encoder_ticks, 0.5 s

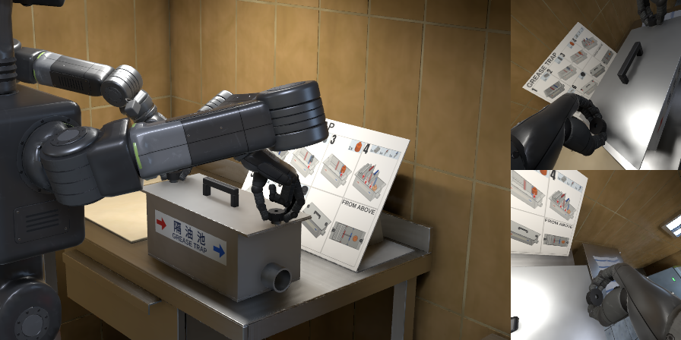R joints 109 40 -109 119 67 -95 120, 451 -193 171, 0 1 -100, 74 -67 -1, 23, tips 11 28 124, 25 64 125, 7 67 125, -9 40 61, -21 39 54. L joints 105 53 -104 118 72 -53 41, 455 143 171, 0 1 -100, -85 53 1, 23, tips 18 -28 124, 24 -67 125, 5 -65 125, -10 -43 56, -22 -42 51. Torso joints 326. Base. Camera -600 -1310 723, 64 71 -29, 75 -66 1
3289,2501,809,3397,2807,967,3414,23,11,28,124,25,64,125,7,67,125,-9,40,61,-21,39,54,3240,2647,861,3396,2866,1440,2520,23,18,-28,124,24,-67,125,5,-65,125,-10,-43,56,-22,-42,51,326,0,0,2048

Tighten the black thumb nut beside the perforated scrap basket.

3292,2472,804,3370,2848,929,3492,8,22,45,119,22,55,123,6,56,121,-10,41,57,-21,40,52,3240,2648,861,3396,2871,1443,2511,8,8,-50,116,22,-55,121,6,-56,121,-11,-43,56,-22,-42,51,326,0,0,2048
